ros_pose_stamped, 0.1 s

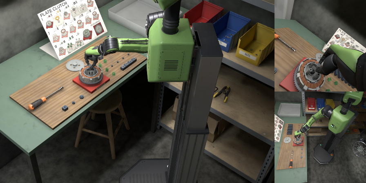R 404 -338 986, 12 -6 -99, 79 -60 13, 4, tips 15 34 125, 15 63 125, 6 44 67, -10 42 59. Base. Camera 273 1277 2317, -6 -72 -69, -100 5 4
pose: {position: {x: 0.4042, y: -0.3383, z: 0.9856}, orientation: {x: 0.894, y: 0.443, z: 0.042, w: 0.053}}
gripper: {position: 0.0041}
thumb: {thumb_x: 0.0145, thumb_y: 0.0344, thumb_z: 0.1246}
index: {index_x: 0.0153, index_y: 0.0633, index_z: 0.1254}
middle: {middle_x: 0.0064, middle_y: 0.0436, middle_z: 0.0670}
ring: {ring_x: -0.0099, ring_y: 0.0416, ring_z: 0.0594}
base: {forward: 0.0000, left: 0.0000, turn_left: 0.000}

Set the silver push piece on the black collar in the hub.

pose: {position: {x: 0.4041, y: -0.3385, z: 0.9834}, orientation: {x: 0.896, y: 0.440, z: 0.038, w: 0.051}}
gripper: {position: 0.0000}
thumb: {thumb_x: 0.0157, thumb_y: 0.0391, thumb_z: 0.1233}
index: {index_x: 0.0158, index_y: 0.0589, index_z: 0.1244}
middle: {middle_x: 0.0063, middle_y: 0.0436, middle_z: 0.0669}
ring: {ring_x: -0.0099, ring_y: 0.0415, ring_z: 0.0595}
